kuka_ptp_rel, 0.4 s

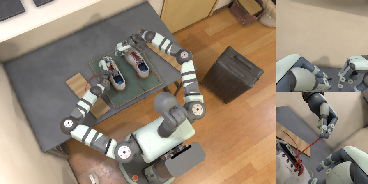R joints 102 27 72 60 31 -46 -103, 623 -66 932, 3 30 -95, 24 92 30, 9, tips 12 24 105, 13 54 106, 5 36 63, -8 34 56. L joints 97 40 79 110 15 35 -9, 593 1 978, 31 -82 -48, -95 -27 -15, 0, tips 11 -36 106, 15 -42 105, 5 -38 57, -8 -35 50. Torso joints 641. Base. Camera -30 280 2260, 27 -23 -94, -51 -86 6

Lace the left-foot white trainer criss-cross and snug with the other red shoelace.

R: PTP_REL {A1 0.16, A2 -0.07, A3 -0.01, A4 -0.10, A5 0.09, A6 -0.12, A7 0.07}
L: PTP_REL {A1 8.53, A2 0.43, A3 8.50, A4 0.22, A5 15.59, A6 -1.73, A7 19.31}
L: SET_thumb({thumb_x -0.2, thumb_y -0.1, thumb_z -0.9})
L: SET_index({index_x -0.4, index_y 0.3, index_z -1.0})
L: SET_ring({ring_x 0.0, ring_y 0.0, ring_z -0.9})
SET_torso({t1 -1.5})
